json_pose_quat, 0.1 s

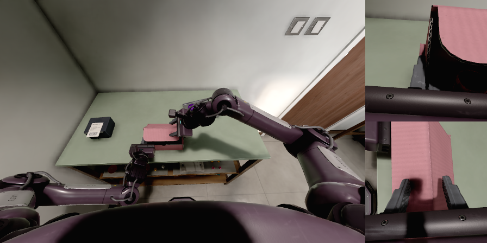R 455 36 179, 26 57 -77, 95 0 32, 48. L 476 179 89, 99 -2 -17, -2 -100 -2, 2. Base. Head -2 52. Camera 129 -2 654, 61 -2 -79, -3 -100 0
{"right": {"position": [0.455, 0.036, 0.179], "rotation": [0.100, -0.629, -0.701, -0.321], "gripper": 0.048}, "left": {"position": [0.476, 0.179, 0.089], "rotation": [0.002, -0.764, 0.015, -0.646], "gripper": 0.002}, "base": [0.000, 0.000, 0.000], "head": [-0.034, 0.908]}

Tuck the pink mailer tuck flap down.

{"right": {"position": [0.466, 0.036, 0.158], "rotation": [0.134, -0.644, -0.695, -0.291]}, "left": {"position": [0.477, 0.179, 0.088], "rotation": [0.004, -0.769, 0.016, -0.639], "gripper": 0.000}}
